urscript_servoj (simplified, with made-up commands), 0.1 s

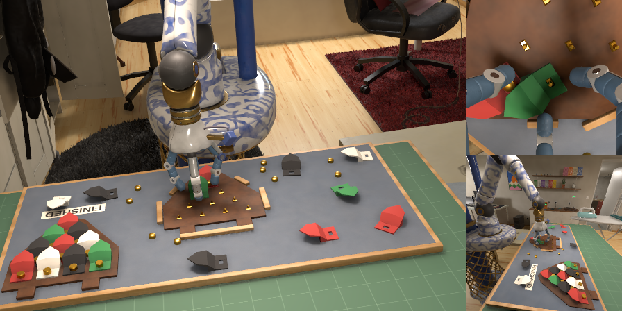R joints -7 22 -16 122 15 34 42, 455 -33 40, 7 3 -100, 48 -88 0, 62, tips 0 -40 147, 32 19 146, -34 20 147. Torso joints 528. Base. Camera 1541 -43 707, -87 7 -49, 12 99 -8
servoj([-0.1303, 0.3870, -0.2762, 2.1283, 0.2638, 0.5880, 0.7353])
rq_move(144)
set_thumb([0.000, -0.040, 0.147])
set_index([0.032, 0.019, 0.146])
set_middle([-0.034, 0.020, 0.147])
set_torso([0.528])
set_base([0.000, 0.000, 0.0000])

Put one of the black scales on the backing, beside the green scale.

servoj([-0.1331, 0.3807, -0.2791, 2.1266, 0.2597, 0.5956, 0.7393])
set_thumb([0.000, -0.039, 0.147])
set_index([0.033, 0.019, 0.146])
set_base([0.000, 0.000, -0.0001])
